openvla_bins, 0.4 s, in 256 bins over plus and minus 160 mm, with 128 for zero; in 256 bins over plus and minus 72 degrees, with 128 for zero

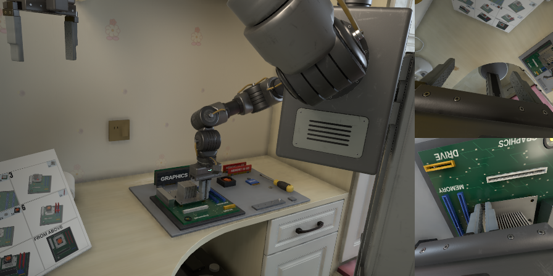R -12 208 1243, -6 96 27, -81 11 -57, 8. L -302 -158 642, -7 96 27, 41 -22 88, 110. Base. Camera 1351, 7 -96 -27

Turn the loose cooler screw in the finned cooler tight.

128 128 128 128 129 128 53 128 128 128 128 128 128 255 128 128 128
